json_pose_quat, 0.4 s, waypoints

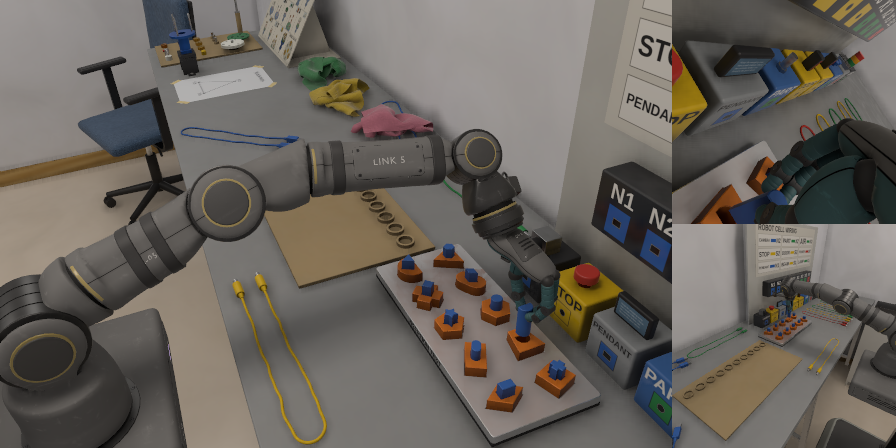R 651 -125 96, -3 -5 -100, 26 -96 4, 7, tips 13 29 104, 20 48 105, 5 49 105. Base. Camera 250 -577 635, 25 79 -56, 93 -35 -7
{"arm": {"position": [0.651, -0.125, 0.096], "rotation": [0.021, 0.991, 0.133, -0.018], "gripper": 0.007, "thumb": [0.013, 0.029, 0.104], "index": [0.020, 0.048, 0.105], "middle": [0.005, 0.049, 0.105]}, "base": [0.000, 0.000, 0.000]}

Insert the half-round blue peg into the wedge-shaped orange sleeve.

{"arm": {"position": [0.655, -0.124, 0.085], "rotation": [0.008, 0.991, 0.133, -0.027], "gripper": 0.000, "thumb": [0.013, 0.039, 0.101], "index": [0.019, 0.044, 0.103], "middle": [0.005, 0.042, 0.102]}}
